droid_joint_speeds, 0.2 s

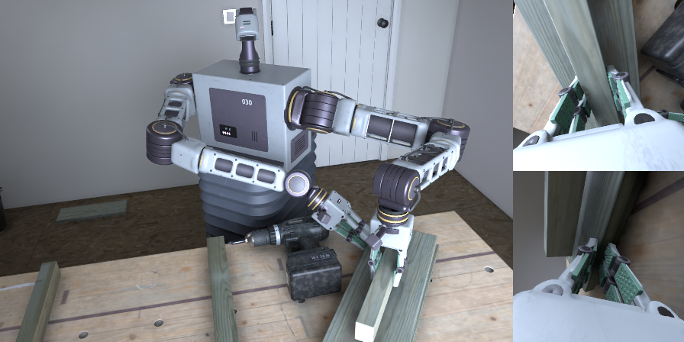R joints 86 -22 -103 84 -120 25 -57, 255 483 51, -6 83 -56, 4 -56 -83, 16. L joints 123 103 -113 111 86 -100 13, 401 581 94, 0 0 -100, 7 -100 0, 36. Torso joints 409. Camera 1191 761 798, -73 -48 -49, -52 85 -6

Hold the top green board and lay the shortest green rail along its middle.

[-0.07, -0.01, 0.03, -0.03, -0.02, 0.05, -0.07, 0.88, -0.05, 0.00, -0.07, -0.01, -0.03, 0.11, -0.02, 1.00, 0.001]
